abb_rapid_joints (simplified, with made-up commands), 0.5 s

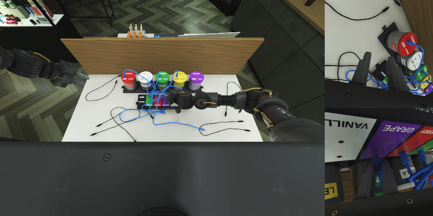R joints 54 28 -98 102 -2 -45 81, 542 -27 72, 61 47 -63, -56 83 8, 12. L joints 80 76 -78 116 -63 -6 -11, 508 416 263, 43 -26 -86, 54 -69 48, 28. Torso joints 832. Base. Head 0 63. Camera 115 2 707, 46 0 -89, 0 -100 0
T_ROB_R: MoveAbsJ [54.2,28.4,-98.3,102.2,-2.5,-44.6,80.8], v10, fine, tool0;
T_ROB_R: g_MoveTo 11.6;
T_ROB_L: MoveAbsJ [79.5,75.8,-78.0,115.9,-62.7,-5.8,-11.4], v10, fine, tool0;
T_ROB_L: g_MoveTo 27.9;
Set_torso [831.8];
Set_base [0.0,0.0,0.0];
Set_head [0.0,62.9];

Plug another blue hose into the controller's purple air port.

T_ROB_R: MoveAbsJ [53.7,28.6,-98.5,101.8,-2.5,-44.7,80.5], v20, fine, tool0;
T_ROB_R: g_MoveTo 0.0;
T_ROB_L: MoveAbsJ [79.6,75.6,-78.0,115.9,-62.9,-5.9,-11.2], v10, fine, tool0;
